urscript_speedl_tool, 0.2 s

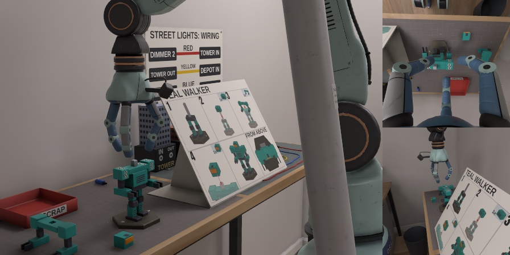R -121 198 905, 0 100 -1, -90 0 -43, 53, tips 0 -35 146, 30 17 147, -29 17 147. Base. Camera 370, 0 17 98, 100 1 0

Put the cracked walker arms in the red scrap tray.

speedl(in_tool([-0.100, -0.062, 0.078, -0.01, -0.01, 0.10]), a=5)
rq_move(160)
set_thumb([0.000, 0.000, 0.000])
set_index([0.000, 0.000, 0.000])
set_middle([0.000, 0.000, 0.000])
set_base([0.000, 0.000, 0.00])
